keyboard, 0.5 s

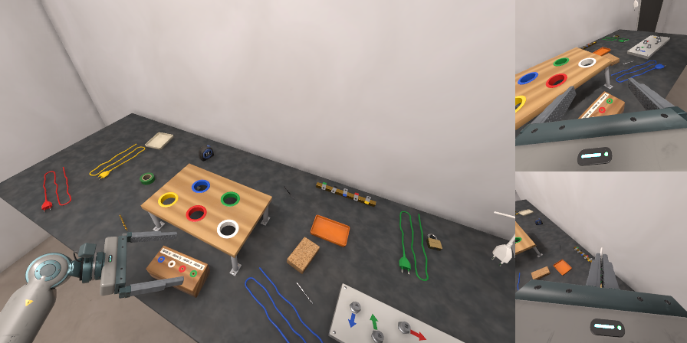R 580 264 301, -14 52 84, 99 0 17, 4. L -228 603 302, 85 41 33, 36 0 -93, 128. Base. Head -3 43. Camera 759, 0 68 73, 100 0 0

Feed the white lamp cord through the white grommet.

R> w1 x4 L> w1 B 5 8 12.1
